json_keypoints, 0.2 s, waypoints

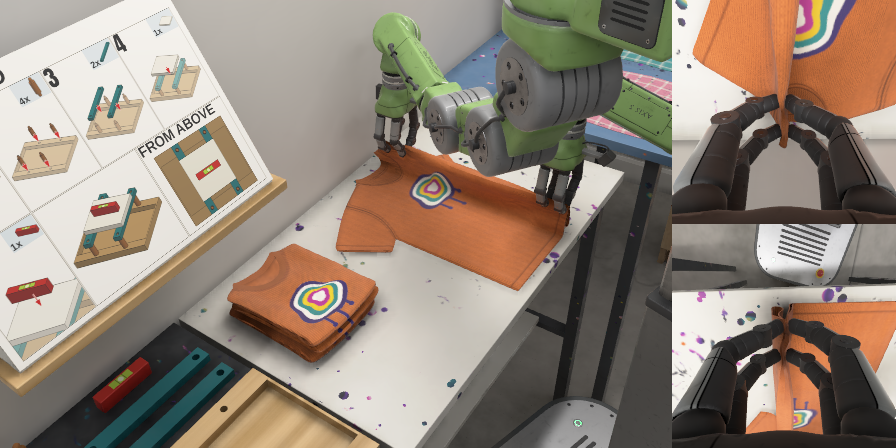R 259 -85 867, -2 6 -100, -26 96 6, 1, tips 18 -7 146, 18 11 146, -18 7 147, -18 -11 146. L 607 11 869, 0 4 -100, -26 96 4, 0, tips 18 6 148, 18 -10 148, -18 -8 148, -18 9 147. Base. Camera -402 846 1735, 65 -42 -63, -60 -80 -8
{"right": {"points": [261.5, -91.9, 987.2, 261.6, -95.0, 866.7, 255.9, -74.3, 868.1], "thumb": [18.0, -6.6, 146.0], "index": [18.4, 10.9, 146.4], "middle": [-18.4, 7.2, 146.6], "ring": [-18.4, -10.6, 146.5]}, "left": {"points": [607.5, 6.2, 988.6, 604.4, 20.8, 869.1, 609.7, 1.1, 868.2], "thumb": [18.5, 6.0, 147.7], "index": [18.4, -10.4, 147.7], "middle": [-18.4, -7.7, 147.5], "ring": [-18.4, 9.4, 147.5]}, "base": [0.0, 0.0, 0.000]}

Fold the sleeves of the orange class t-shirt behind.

{"right": {"points": [258.6, -81.6, 1001.5, 258.1, -80.8, 881.1, 252.8, -61.6, 882.9], "thumb": [18.3, 15.5, 133.4], "index": [18.4, -21.9, 126.6], "middle": [-18.4, -26.2, 125.0], "ring": [-18.4, 22.9, 125.9]}, "left": {"points": [605.6, 17.5, 1003.6, 601.1, 35.0, 884.5, 606.3, 15.8, 883.2], "thumb": [18.4, -21.1, 131.9], "index": [18.4, 26.6, 124.8], "middle": [-18.4, 27.8, 124.0], "ring": [-18.4, -26.3, 124.8]}, "base": [-0.1, 0.0, 0.000]}
